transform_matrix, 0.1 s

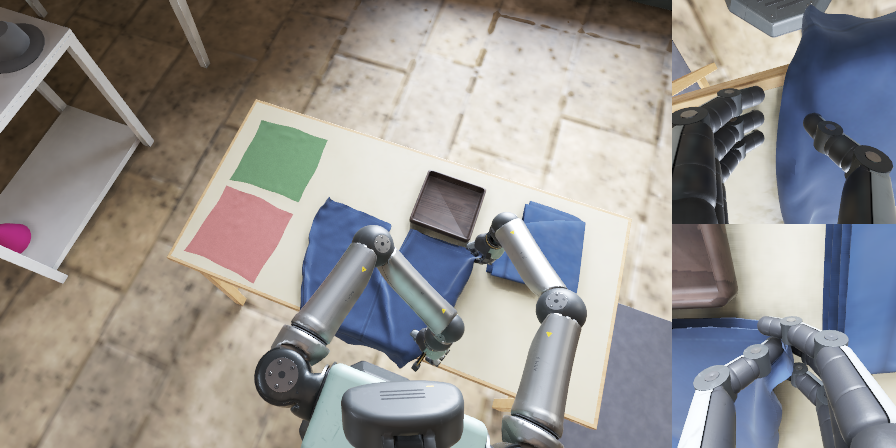R 662 -136 38, 0 5 -100, 0 -100 -5, 0, tips 0 -9 142, 23 -12 140, 0 6 148, -23 -7 142. L 315 -64 28, 0 0 -100, 34 94 0, 35, tips 0 27 145, 23 -26 146, 0 -26 147, -23 -25 147. Base. Camera 82 90 1443, 34 17 -93, 37 -93 -3
right matrix: 1.000 -0.004 0.005 0.662 -0.004 -0.999 0.047 -0.136 0.004 -0.047 -0.999 0.038; gripper: 0.000; thumb: 0.000 -0.009 0.142; index: 0.023 -0.012 0.140; middle: 0.000 0.006 0.148; ring: -0.023 -0.007 0.142
left matrix: -0.939 0.343 -0.004 0.315 0.343 0.939 -0.004 -0.064 0.002 -0.005 -1.000 0.028; gripper: 0.035; thumb: 0.000 0.027 0.145; index: 0.023 -0.026 0.146; middle: 0.000 -0.026 0.147; ring: -0.023 -0.025 0.147
base: 0.000 0.000 0.000

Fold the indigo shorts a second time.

right matrix: 1.000 -0.005 0.005 0.662 -0.005 -0.999 0.045 -0.136 0.004 -0.046 -0.999 0.039; thumb: 0.000 0.006 0.134; middle: 0.000 -0.012 0.140; ring: -0.023 -0.009 0.140
left matrix: -0.939 0.343 -0.004 0.315 0.343 0.939 -0.004 -0.063 0.003 -0.005 -1.000 0.026; middle: 0.000 -0.025 0.147; ring: -0.023 -0.025 0.146
